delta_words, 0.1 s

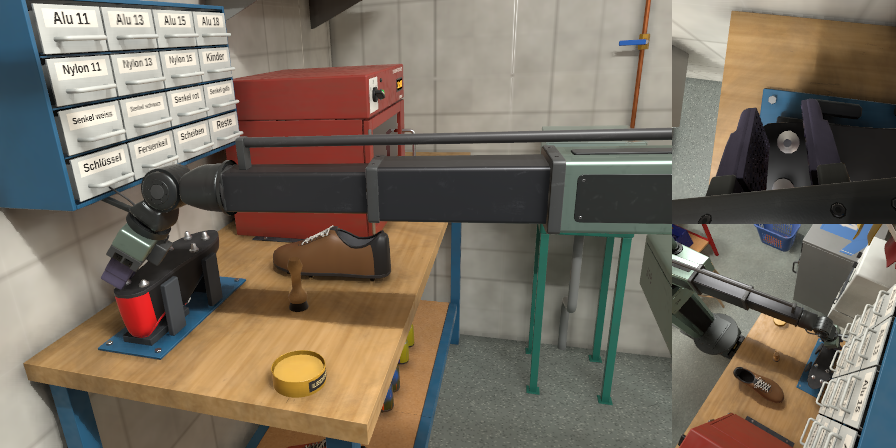R -385 342 785, -62 78 6, 4 -5 100, 28. Base. Camera 474, -2 34 94, 100 6 0

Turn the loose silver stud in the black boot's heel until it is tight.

R near 2 tipnear 1 ccw 16
